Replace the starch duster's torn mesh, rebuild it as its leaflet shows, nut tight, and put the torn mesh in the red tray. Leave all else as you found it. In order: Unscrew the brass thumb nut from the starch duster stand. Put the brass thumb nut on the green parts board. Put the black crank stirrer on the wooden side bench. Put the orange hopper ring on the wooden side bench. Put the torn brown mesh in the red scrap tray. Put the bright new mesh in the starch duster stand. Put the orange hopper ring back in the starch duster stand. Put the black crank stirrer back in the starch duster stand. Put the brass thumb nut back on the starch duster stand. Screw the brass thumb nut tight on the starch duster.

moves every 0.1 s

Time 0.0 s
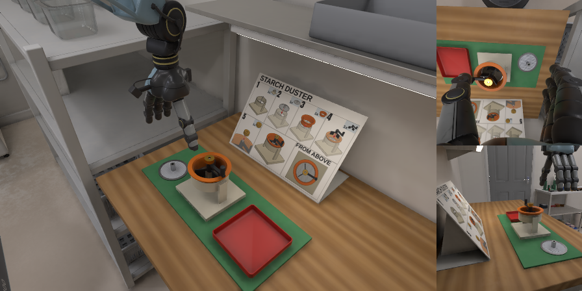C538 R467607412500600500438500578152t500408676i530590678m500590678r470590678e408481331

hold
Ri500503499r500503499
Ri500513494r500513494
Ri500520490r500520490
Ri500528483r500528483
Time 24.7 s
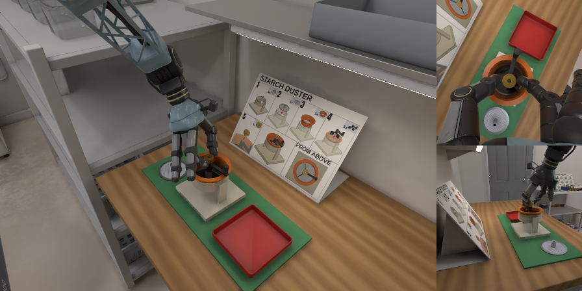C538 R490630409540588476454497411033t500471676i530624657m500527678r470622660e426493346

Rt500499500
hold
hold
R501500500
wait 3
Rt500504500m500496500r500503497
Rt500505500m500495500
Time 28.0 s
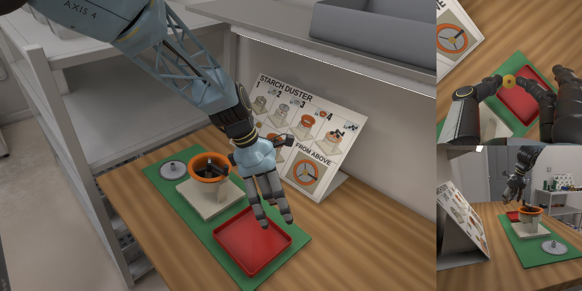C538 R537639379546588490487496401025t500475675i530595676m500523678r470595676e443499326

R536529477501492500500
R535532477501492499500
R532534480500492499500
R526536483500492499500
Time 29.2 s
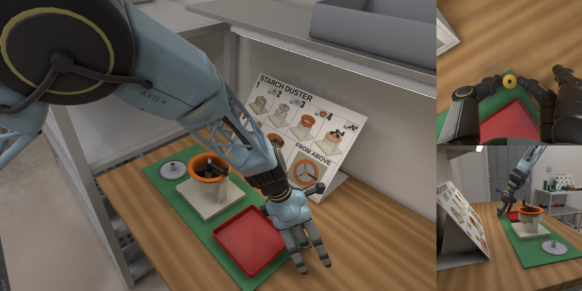C538 R556664367547588499505497400028t500475675i530595676m500525678r470595676e462517321

Rt500497501i500502499m500501500r500502499
Rt500493501i500504498m500504500r500504498
Rt500491501i500516491m500505500r500516492
R499502501t500489501i500517490r500520488
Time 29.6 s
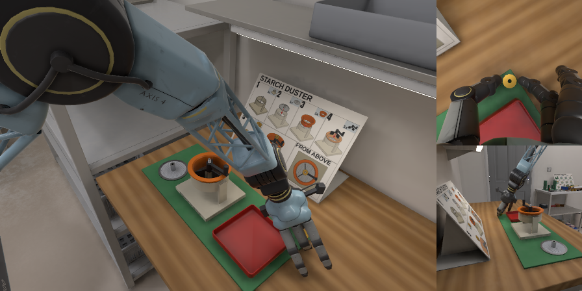C538 R556664367547588499505497400034t500472675i530604671m500529678r470605671e462517321

Rt500489501i500516490m500502500r500516490
Ri500514490r500514490
Rt500492501i500511492r500509493
Rt500493501i500508494r500506495
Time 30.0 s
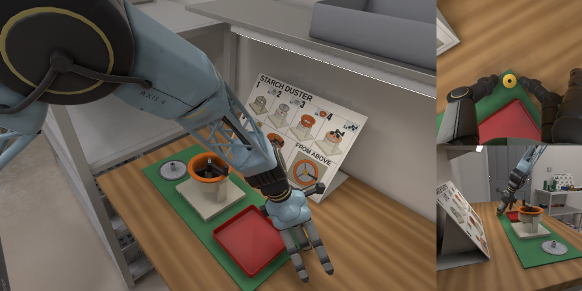C538 R556664367547588499505497400041t500467675i530622659m500530678r470622660e462517321

Ri500504496r500502498
Rt500496501
Rt500503500i500501498r500505496
Rt500505500i500503497
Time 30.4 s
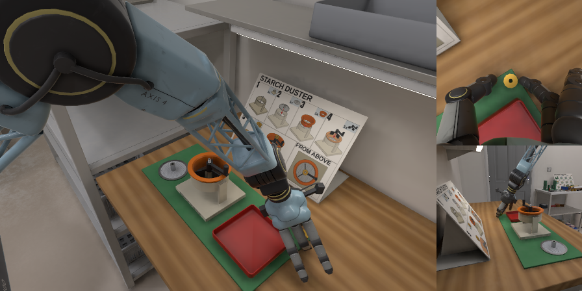C538 R556665367547588499505497400044t500463676i530620661m500530678r470623659e462517321

R500492500i500503497r500503497
R500478500500501500500
R493464504500503500500t500502500i500505495m500497500
R483458511500506499500t500505500m500496500
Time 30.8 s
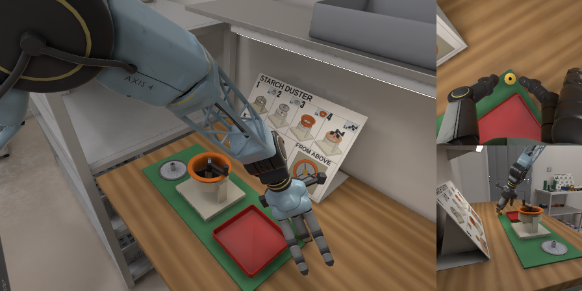C538 R554654368547588498501497400039t500467676i530619662m500529678r470625657e459513319

R473459518500508499500t500503499i500505495m500496499r500499501
R467462522501509499500t500501500i500506495m500499500r500500501
R464466523500509499500t500501500
R461469524500509499500t500503499i500504496m500496499r500498502
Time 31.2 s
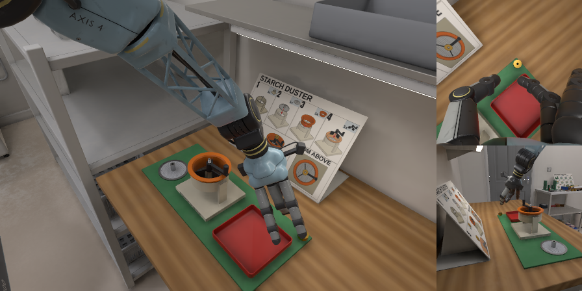C538 R540638377549587493488498401035t500470676i530623659m500527678r470624657e446501324

R459471526500509500500t500501500i500503497m500499500r500499500
R458473526500509500500t500501500i500501499m500498500
R458475526500509499500t500504499i500498502m500495499r500499500
R458476527499509499500t500500501i500501500m500500501r500504496
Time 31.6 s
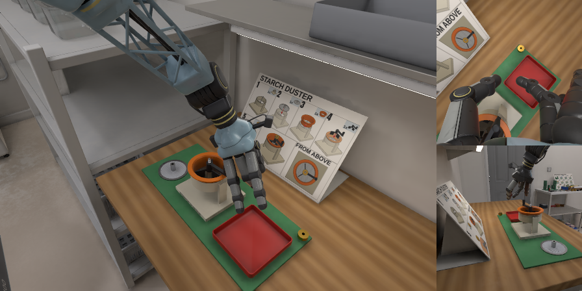C538 R522627388549586487475499403028t500472675i530623658m500523677r470618663e433493330

R457478528499509500500m500502501r500505496
R456480528500509500500t500499501r500509492
R455484528500509499500r500505496
R454487529499509499500r500503497
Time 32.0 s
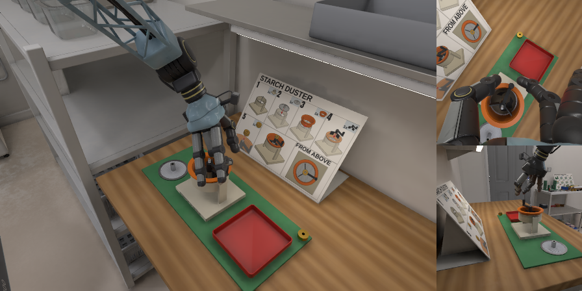C538 R504618400549585481463500407032t500471676i530624658m500526678r470624658e423488336

R458495527499508500500
R465504523500507500500
R476512515500505500500
R488516507499503500500
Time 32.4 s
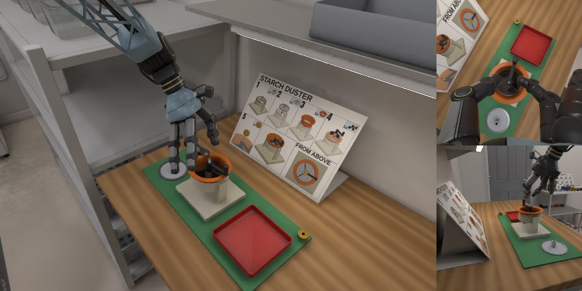C538 R491621408547585476455500411032t500471676i530624658m500526678r470625657e420489343

R497514502
hold
R500501500
hold
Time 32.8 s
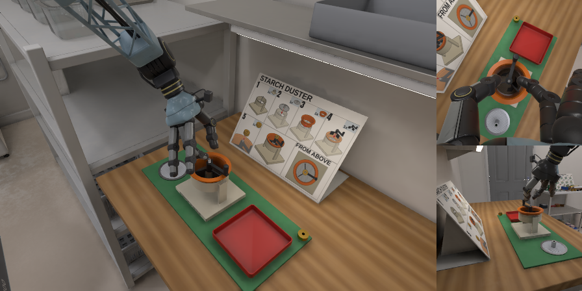C538 R490623409547585475454500411032t500471676i530624658m500526678r470625657e422490345

hold
R499512500
R498523500
R499527500
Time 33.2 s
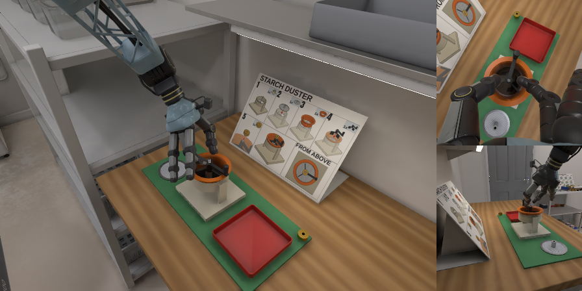C538 R490630409547585475454499411032t500471676i530624658m500526678r470625657e424492347

R500522500
R499517500
R499512500
R500507499
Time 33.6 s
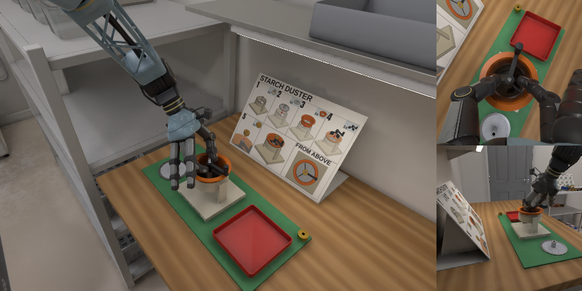C538 R490636409547585475454500411032t500471676i530624658m500526678r470625657e427495350

R500502499
hold
Rt500502500m500498500
Rt500506500m500494500
Rt500509500m500495500
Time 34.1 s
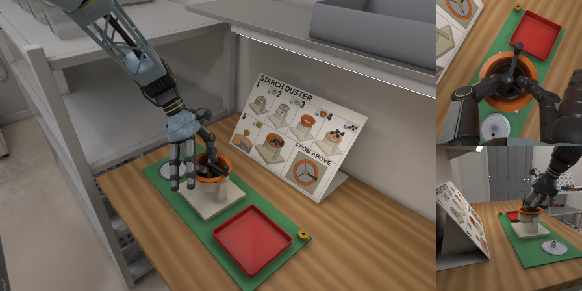C538 R490637409547585475454500411028t500473676i530624658m500524678r470625657e427496350

Rt500506500m500495500
Rt500506500m500495500
Rt500502500m500498500
Rt500504499i500499500m500495498r500498502
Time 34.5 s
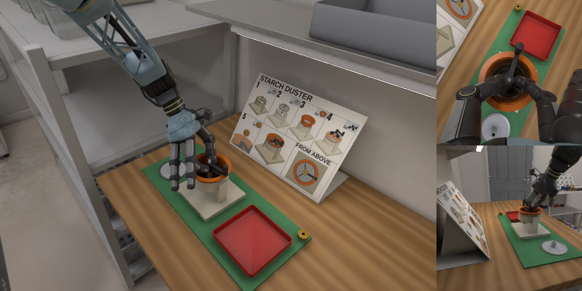C538 R490637409547585476454500411017t500479676i530624658m500519678r470625657e427495350

Rt500509496i500497503m500486494r500493506
Rt500515494i500493506m500479491r500493506
Rt500514494i500492506m500479491r500492506
Rt500515494i500491507m500479491r500492506
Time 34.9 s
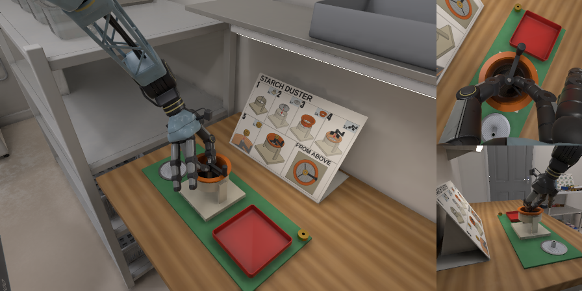C538 R490637409547585475454500411013t500481676i530617664m500517677r470618663e427496350

Ri500493505r500492506
Ri500493505r500492505
Ri500496503r500492505
Ri500497502r500492505
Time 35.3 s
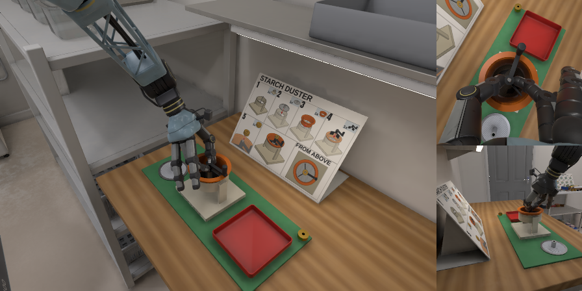C538 R490637409547585475454500411013t500481675i530609670m500517677r470608670e427496350

R500497500i500499500r500492505
R500486500r500492504
R500472500
R499464500
